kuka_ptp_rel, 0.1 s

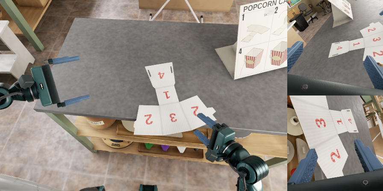R joints -23 38 53 137 -89 71 -95, 361 -348 912, 79 46 -39, 48 -7 88, 68. L joints 133 52 -117 117 -27 14 -77, 463 35 1090, 39 -88 -25, -77 -18 -61, 110. Torso joints 243. Base. Camera 121 -170 1556, 50 2 -86, -3 -100 -4

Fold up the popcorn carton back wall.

R: PTP_REL {A1 -0.48, A2 -2.81, A3 -0.23, A4 -0.62, A5 3.51, A6 1.26, A7 -8.60}
R: GRIP(64.6)
